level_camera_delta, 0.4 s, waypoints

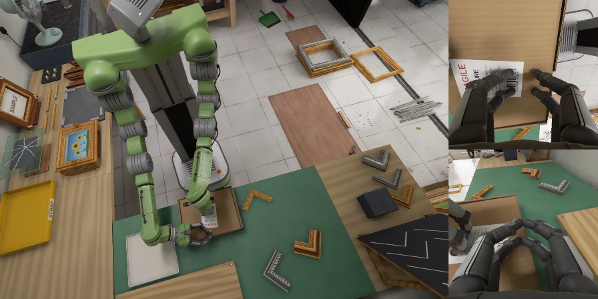R -159 1074 101, 87 49 3, 4 -1 -100, 0, tips 18 -6 146, 18 7 146, -18 4 145, -18 -9 146. L -171 1087 246, -2 99 10, -18 -10 98, 30, tips 18 23 147, 18 -23 146, -18 -22 146, -18 23 146. Base. Camera 1162, -7 89 45, 100 8 0

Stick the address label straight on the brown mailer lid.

R500506500500500501500t500502498i500497499m500498499r500506498 L499506501507499501504t500500499i500495501m500495502r500500500 B500500500
